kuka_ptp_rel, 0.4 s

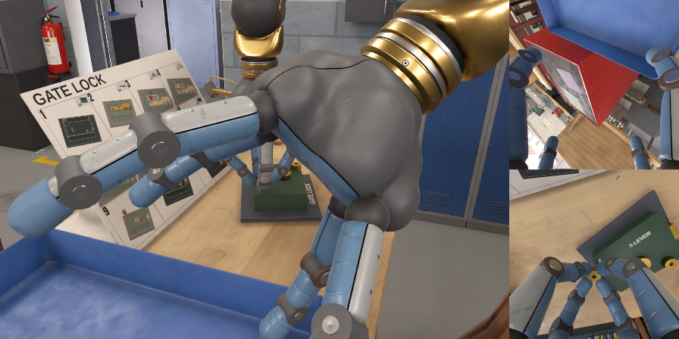R joints 18 65 -118 83 65 -63 -116, 586 11 938, 0 -1 -100, -97 -24 0, 17, tips 0 -18 178, 19 -1 178, 0 18 178, -18 0 178. L joints 14 -14 10 121 0 -57 14, 586 482 1090, 69 32 -64, -49 -45 -75, 195, tips 0 110 179, 110 0 179, 0 -110 179, -110 0 179. Torso joints 659. Base. Camera 517 700 1274, 10 -90 -42, -99 -10 -2

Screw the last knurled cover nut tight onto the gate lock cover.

R: PTP_REL {A1 -0.26, A2 2.39, A3 -3.64, A4 -0.04, A5 2.28, A6 3.53, A7 -24.32}
R: GRIP(1.7)
L: PTP_REL {A1 0.00, A2 -0.04, A3 -0.01, A4 -0.16, A5 0.00, A6 0.19, A7 0.01}
SET_torso({t1 1.3})
